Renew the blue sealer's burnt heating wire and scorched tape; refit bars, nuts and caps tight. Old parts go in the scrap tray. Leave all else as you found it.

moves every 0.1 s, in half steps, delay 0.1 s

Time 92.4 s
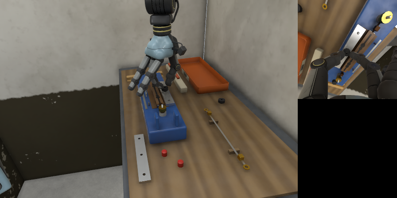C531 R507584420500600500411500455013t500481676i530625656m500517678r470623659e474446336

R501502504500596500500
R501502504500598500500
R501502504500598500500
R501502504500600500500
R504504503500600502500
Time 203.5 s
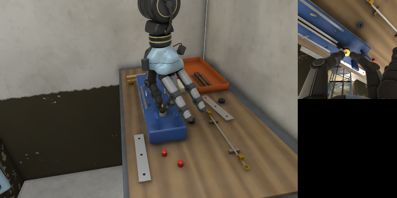C531 R504583385500600500550500414012t500481676i530624657m500516678r470625657e438427354

R500504500500600500500e473494514
R500502500500598500500
R500502502500598500500
R497502504500600500500
R499504504500600500500
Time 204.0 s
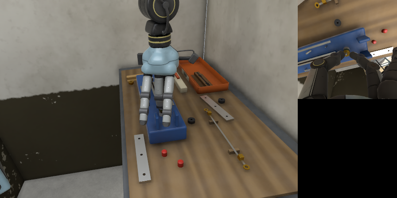C531 R503583385500600500461500408012t500481676i530624657m500516678r470625657e433428362

R502504502500596500500
R502512502500566500500
R500520502498524500500
R502518500498470500500
R502510500500426500500
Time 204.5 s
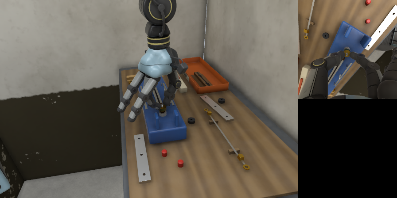C531 R503585385500600500419500442012t500481676i530624657m500517678r470625657e431430367

R502510498500404502500
R504510501498398502500
R502510502498396500500t500501500
R500508500500396500500
R500508500500398502500
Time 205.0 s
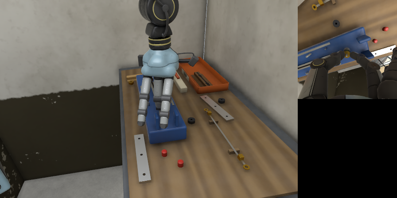C531 R503585385501600500492500400013t500481676i530624657m500517678r470625657e436428358

R502510500498398502500e520490455
R502510500498396500500m500499499
R500510500500396500500
R500510500498398502500
R502510500498398502500m500499500
